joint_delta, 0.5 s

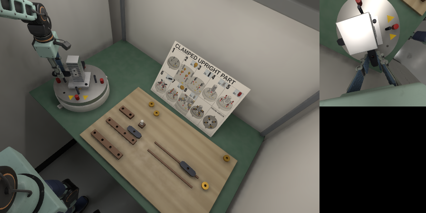R joints -48 38 -4 89 3 53 88, 416 391 153, 0 0 -100, -70 -71 0, 26. Torso joints 441. Base. Camera 203 -291 821, 48 27 -83, 64 -76 12

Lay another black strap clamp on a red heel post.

R501510500504501486499475
